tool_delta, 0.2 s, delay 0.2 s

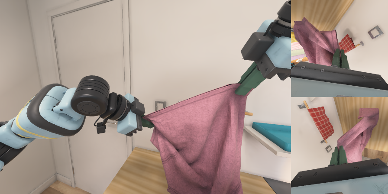R 229 23 246, 6 75 66, -32 64 -70, 3. L 15 154 341, 65 56 52, -14 -58 80, 3. Base. Head 20 10. Camera 605, 0 17 98, 100 0 0

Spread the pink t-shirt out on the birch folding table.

R518493491500500500497 L469451548498482482498 E500501
